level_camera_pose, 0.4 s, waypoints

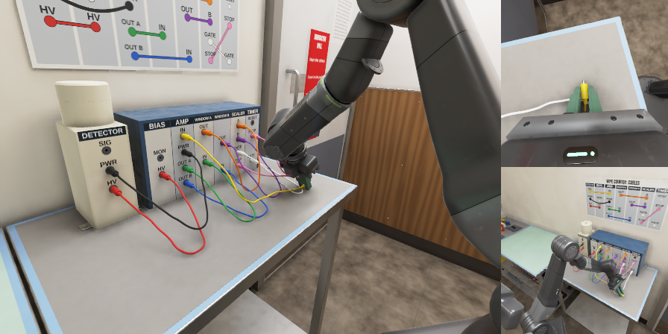R 181 330 721, 38 86 33, 65 0 -76, 13. Base. Camera 345, 1 36 93, 100 -3 0
R545582430538586533565500424013 B500500500

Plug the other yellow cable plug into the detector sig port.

R548573425538586533565500424000
